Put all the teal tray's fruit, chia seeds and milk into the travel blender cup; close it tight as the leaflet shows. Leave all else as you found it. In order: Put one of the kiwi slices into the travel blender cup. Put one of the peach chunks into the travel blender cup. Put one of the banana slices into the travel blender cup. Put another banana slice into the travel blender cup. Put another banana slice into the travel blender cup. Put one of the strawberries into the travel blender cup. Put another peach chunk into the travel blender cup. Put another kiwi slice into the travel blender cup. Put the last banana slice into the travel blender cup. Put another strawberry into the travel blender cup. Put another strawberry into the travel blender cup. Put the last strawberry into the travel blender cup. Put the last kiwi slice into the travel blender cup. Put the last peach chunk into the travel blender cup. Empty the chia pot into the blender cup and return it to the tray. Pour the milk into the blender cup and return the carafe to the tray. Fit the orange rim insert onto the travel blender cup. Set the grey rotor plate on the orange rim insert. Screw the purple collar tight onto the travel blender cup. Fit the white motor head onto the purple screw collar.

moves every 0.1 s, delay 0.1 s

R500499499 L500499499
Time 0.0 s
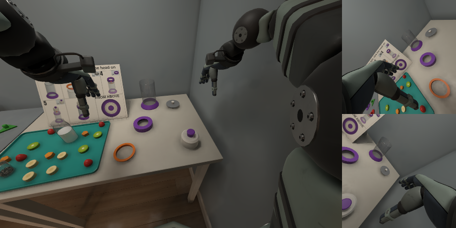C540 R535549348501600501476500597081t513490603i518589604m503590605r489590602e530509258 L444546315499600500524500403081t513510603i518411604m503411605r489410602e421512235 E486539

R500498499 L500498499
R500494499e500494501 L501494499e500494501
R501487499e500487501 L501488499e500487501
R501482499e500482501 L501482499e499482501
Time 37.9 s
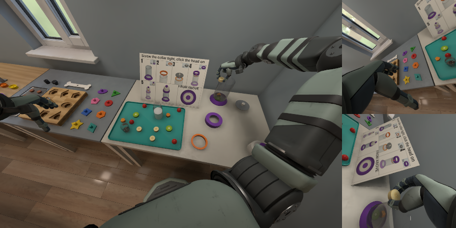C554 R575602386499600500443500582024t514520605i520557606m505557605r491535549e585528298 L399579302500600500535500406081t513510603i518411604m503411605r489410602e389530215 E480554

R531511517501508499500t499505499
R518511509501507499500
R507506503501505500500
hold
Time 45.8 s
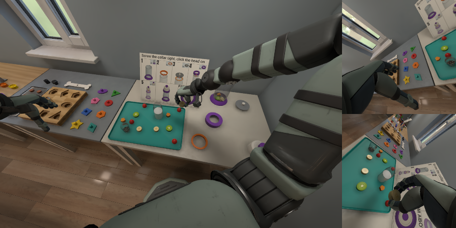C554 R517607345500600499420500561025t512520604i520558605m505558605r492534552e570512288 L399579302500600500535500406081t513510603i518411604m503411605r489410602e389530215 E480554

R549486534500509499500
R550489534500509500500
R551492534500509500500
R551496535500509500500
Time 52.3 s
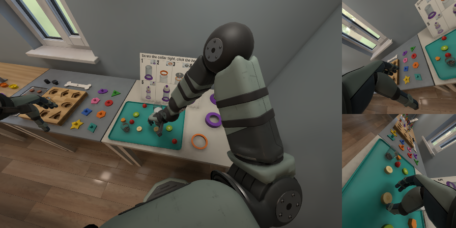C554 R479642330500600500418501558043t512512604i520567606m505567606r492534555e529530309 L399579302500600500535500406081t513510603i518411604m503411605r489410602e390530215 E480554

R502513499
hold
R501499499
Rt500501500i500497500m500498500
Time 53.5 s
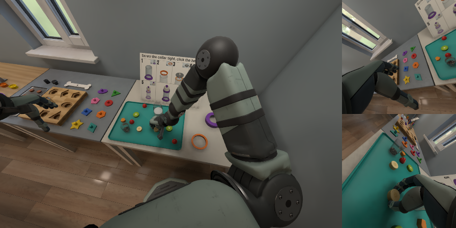C554 R479649330500600500418500558027t512519605i520558606m505558606r492534555e527536312 L399579302500600500535500406081t513510603i518411604m503411605r489410602e390530215 E480554

Rt501506499
Rm500497499r500500498
Rt500505499r500500498
Rr500500498
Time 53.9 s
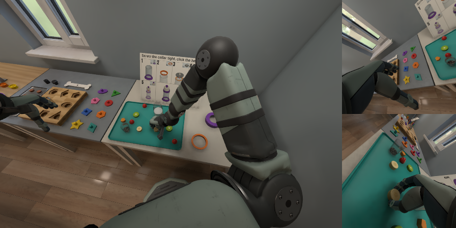C554 R479649330500600500418500558025t513520604i520558605m505557605r492534552e527536312 L399579302500600500535500406081t513510603i518411604m503411605r489410602e390530215 E480554

R501498499500501501500
R502488500500502501500
R505476501500503500500r500501499
R515464504501504500500
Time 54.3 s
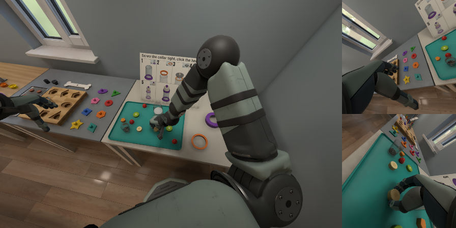C554 R479647330500600500419500559024t512520604i520558605m505557605r492534550e528534311 L399579302500600500535500406081t513510603i518411604m503411605r489410602e390530215 E480554

R525456507500505500500
R536456511500506500500
R546460514500506500500
R551464516500505500500
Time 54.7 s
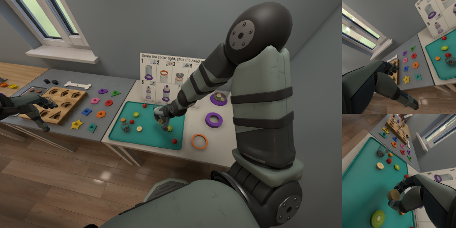C554 R489630333500600500424500565024t512520604i520558605m505557605r492535550e540520303 L399579302500600500535500406081t513510603i518411604m503411605r489410602e390530215 E480554

R552469517500504500500
R554472519500505500500
R555475521500505500500
R554477524500505499500
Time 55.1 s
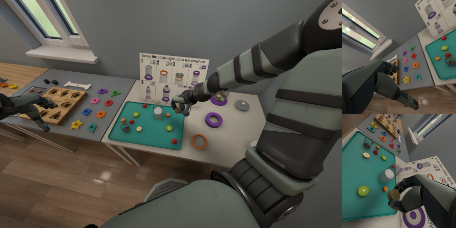C554 R512615341499600500429499571024t512520604i520558605m505557605r492535550e563513292 L399579302500600500535500406081t513510603i518411604m503411605r489410602e389530215 E480554

R554479526500505499500
R554482528500506500500
R554483531500506500500e524509495
R552485534500505499500
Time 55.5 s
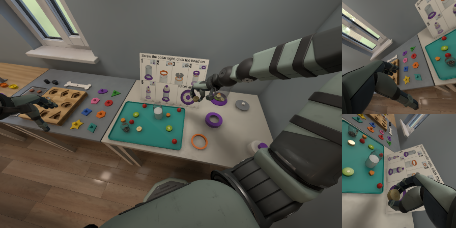C554 R536606353499600500435500576024t512520604i520558605m505557605r492535550e577513285 L399579302500600500535500406081t513510603i518411604m503411605r489410602e389530215 E480554

R551488536500505499500
R551491538500505500500
R550493539501505500500
R549495539501505500500
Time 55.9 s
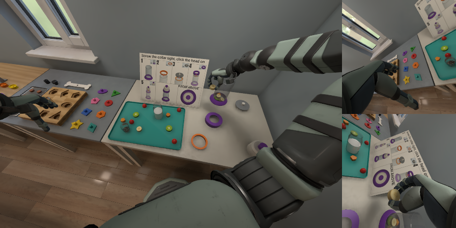C554 R559601369499600499441500581024t512520604i520558605m505557605r492535550e584519288 L399579302500600500535500406081t513510603i518411604m503411605r489410602e389530215 E480554

R548499539500505500500
R545505537500506500500
R539512532501507499500
R526517520501506499500
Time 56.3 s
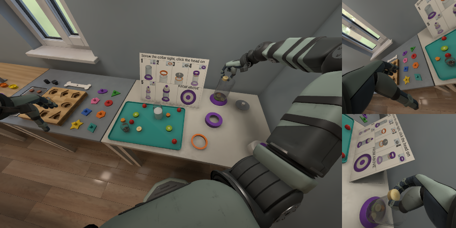C554 R580601386499600499448500585024t512520604i520558605m505557605r492535550e587530299 L399579302500600500535500406081t513510603i518411604m503411605r489410602e389530215 E480554

R512517509501504500500
R503509502
R500502499501501500500
hold
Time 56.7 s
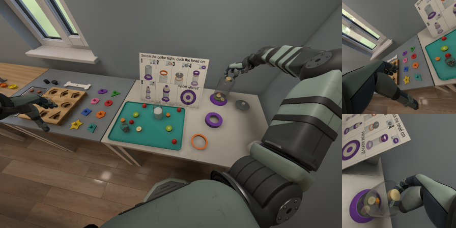C554 R588608392499600500453500588024t512520604i520558605m505557605r492535550e589538304 L399579301500600500535500406081t513510603i518411604m503411605r489410602e389530214 E480554

hold
hold
hold
R499498498
R498498497
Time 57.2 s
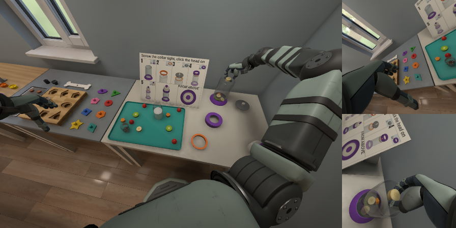C554 R588608392499600500454500589024t512520604i520558605m505557605r492535550e589538304 L399579302500600500535500406081t513510603i518411604m503411605r489410602e389530215 E480554

hold
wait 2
R499498499t500503499i500498500m500499500
R499496499t500501500i500499500m500499500
R499495499t500499500i500501500m500501500
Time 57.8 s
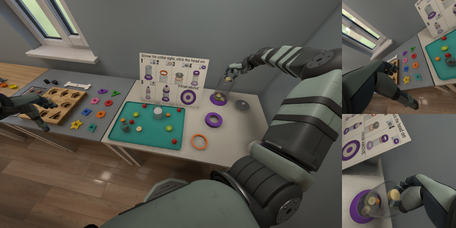C554 R587608392499600500454500589025t512520604i520558606m505557605r492535550e589537303 L399579302500600500535500406081t513510603i518411604m503411605r489410602e389530215 E480554

R500495498
R500495498t500499500i500502500m500502500
R498494498t500501500i500499500m500499500
R489489492500497500500t500498500i500502500m500503500
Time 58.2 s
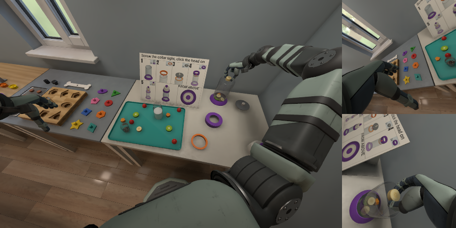C554 R587606392499600500454500589028t512519604i520559606m505558605r492535550e588537303 L399579302500600500535500406081t513510603i518411604m503411605r489410602e389530215 E480554

R477484484500493500500t500494500i500506500m500506500r500500501
R462484476500493499500t500492500i500508500m500508500r500499503
R451488469500494499500t501495500r500499504
R446491466500495500500r500499504e490474480
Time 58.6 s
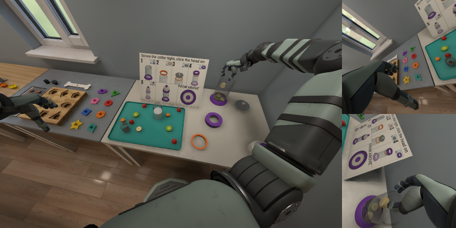C554 R577601386500600500447500585037t512514605i520564606m505563605r492535551e586529298 L399579302500600500535500406081t513510603i518411604m503411605r489410602e389530215 E480554

R446493466500495500500r500500503
R446495466500495500500r500500502
R446497467499494500500
R445499468499494500500
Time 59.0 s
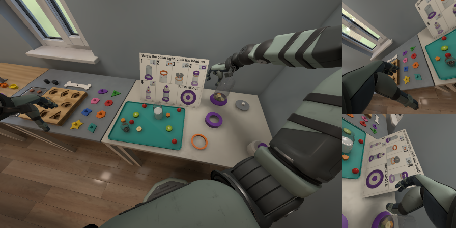C554 R553598372500600501441500581042t513512604i520567606m505566605r492534555e581518289 L399579302500600500535500406081t513510603i518411604m503411605r489410602e389530215 E480554

R443501470500494501500
R442504472500493501500
R443507475500493500500
R442510478500493500500
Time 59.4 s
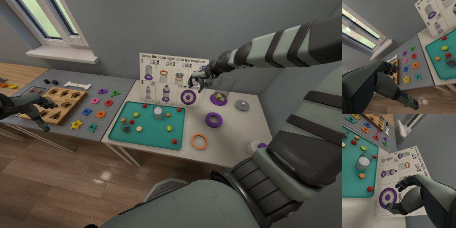C554 R528599359500600500433500574042t513512604i520567606m505566605r492534555e572512287 L399579302500600500535500406081t513510603i518411604m503411605r489410602e389530215 E480554

R442512481500493501500
R442515483500494501500
R441518485500494500500
R442520488500493500500
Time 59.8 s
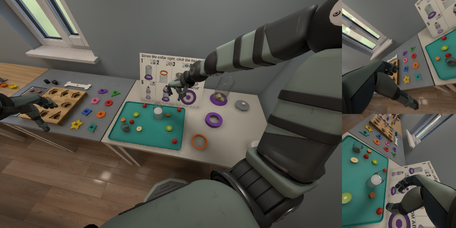C554 R502604350500600500426500567042t513512604i520567606m505566605r492534555e556511292 L399579302500600500535500406081t513510603i518411604m503411605r489410602e389530215 E480554

R443522490500493501500
R443523492500494501500
R444524493500495500500
R444526493500495500500
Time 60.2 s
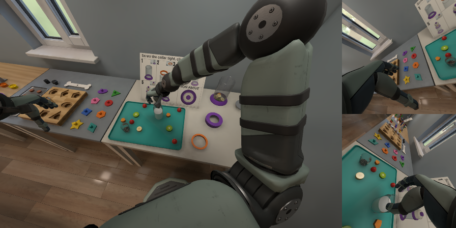C554 R476614346500600500420500559042t513512604i520567606m505566605r492534555e537517299 L399579302500600500535500406081t513510603i518411604m503411605r489410602e390530215 E480554

R445527493500496501500
R448528494500495501500
R454528495501494500500
R467527496501494500500
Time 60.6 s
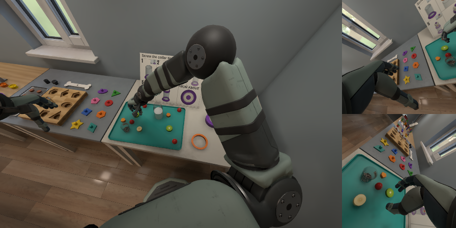C554 R451627343500600499415501553042t513512604i520567606m505566605r492534555e517530303 L399579302500600500535500406081t513510603i518411604m503411605r489410602e390530215 E480554

R480522497500494501500
R492512499500496501500
hold
R502499499
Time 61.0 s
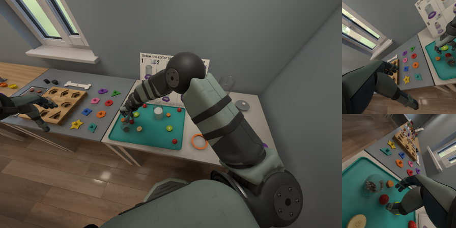C554 R440636342500600500411501546042t513512604i520567606m505566605r492534555e509541305 L399579301500600500535500406081t513510603i518411604m503411605r489410602e390530215 E480554

hold
hold
hold
R502499501
